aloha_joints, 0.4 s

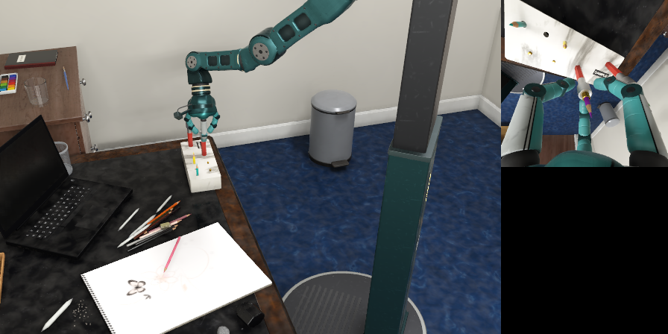R joints 7 41 35 22 -93 50, 560 -46 136, 11 -18 -98, 49 -84 21, 35, tips 0 -26 152, 22 13 152, -23 13 152. Torso joints 828. Base. Camera -239 1485 1145, 32 -77 -56, -93 -37 -1
[0.129, 0.710, 0.606, 0.378, -1.623, 0.871, 0.24, 0.000, -0.026, 0.152, 0.022, 0.013, 0.152, -0.023, 0.013, 0.152, 0.828, 0.000, 0.000, 0.000]

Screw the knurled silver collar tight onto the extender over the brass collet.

[0.113, 0.762, 0.504, 0.219, -1.702, 0.457, 0.16, 0.000, -0.018, 0.151, 0.015, 0.009, 0.150, -0.015, 0.008, 0.151, 0.828, 0.000, 0.000, 0.000]
